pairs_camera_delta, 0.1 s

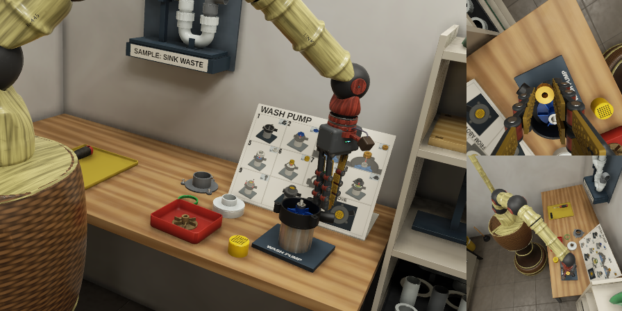R 221 99 1191, -11 93 36, -82 12 -56, 26. Base. Camera 666, 11 -93 -36

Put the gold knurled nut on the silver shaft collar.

position x=-21 y=-10 z=+17 rotation rx=+3.0 ry=-22.4 rz=-8.2 grip=-4 | base forward=+0 left=+0 turn_left=+0.0
